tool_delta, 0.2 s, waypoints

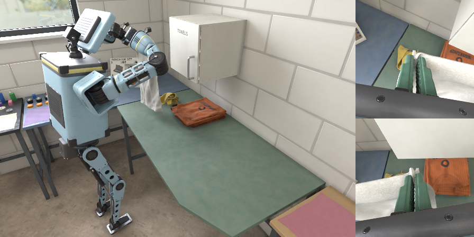R -150 413 1530, 59 60 54, 67 0 -74, 4. L -297 412 1691, 58 61 54, 67 1 -74, 7. Base. Camera 950, -1 52 85, 100 1 0

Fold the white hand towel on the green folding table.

R516502493501509499496 L516500492501509499501 B500500500
